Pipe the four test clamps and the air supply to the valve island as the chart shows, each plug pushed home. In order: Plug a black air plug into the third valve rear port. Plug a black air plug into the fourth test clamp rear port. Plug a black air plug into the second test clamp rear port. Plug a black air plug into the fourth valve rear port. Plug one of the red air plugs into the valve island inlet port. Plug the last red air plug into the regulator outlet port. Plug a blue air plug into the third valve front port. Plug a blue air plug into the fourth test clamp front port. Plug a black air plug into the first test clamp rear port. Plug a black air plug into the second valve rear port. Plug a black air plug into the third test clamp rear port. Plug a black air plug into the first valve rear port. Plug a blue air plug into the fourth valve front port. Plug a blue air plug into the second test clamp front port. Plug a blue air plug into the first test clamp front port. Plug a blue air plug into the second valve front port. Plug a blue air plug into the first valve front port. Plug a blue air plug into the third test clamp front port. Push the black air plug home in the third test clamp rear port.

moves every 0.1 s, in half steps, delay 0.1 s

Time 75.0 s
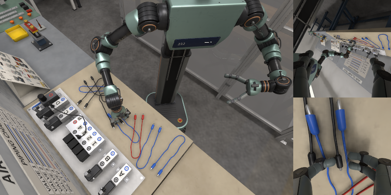C559 R466736346507600496578497562024t500479630i512520631m488520630e441655421 L616677369407535512501536407126t500575645i512426647m488426647e683656440

hold
R498498500
hold
R500498502500498500500
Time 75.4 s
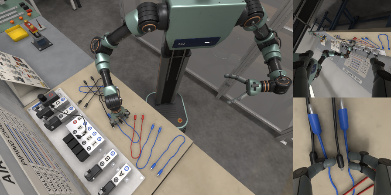C559 R465736345507600496578497562024t500479630i512520631m488520630e441655421 L616677369407535512501536407126t500575645i512426647m488426647e683656440

R498500500502492498500
R498500498505486495500
R497502496509484492500
R497504496508484490500
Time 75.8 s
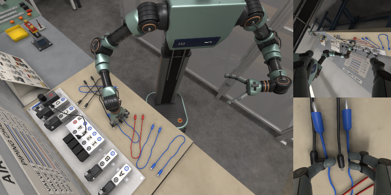C559 R465737345509600499574493567024t500479630i512520631m488520630e442655420 L616677369407535512501536407126t500575645i512426647m488426647e683656440

R498508498
R498510502
R501508504
Rt500503501i500496501m500496501
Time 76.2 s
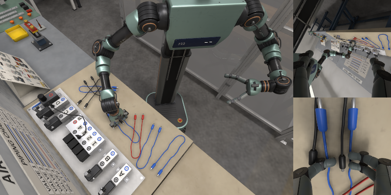C559 R464738344513599502570489571024t500479629i512520630m488520630e443657418 L616677369407535512501536407126t500575645i512426647m488426647e683656440

Rt500504501i500496501
Ri500495500m500495500
Rt500503500i500495500m500495499
Rt500503500i500495500m500495499
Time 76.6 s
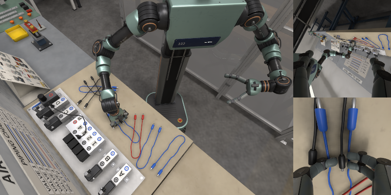C559 R464738344512599502570490571017t500482629i512516630m488516631e443657418 L617677369407534512501536407126t500575645i512426647m488426647e683656440

Rm500495500
Rt500503501i500496501m500495500
Rt500499501i500496501m500500501
Ri500496501m500501500
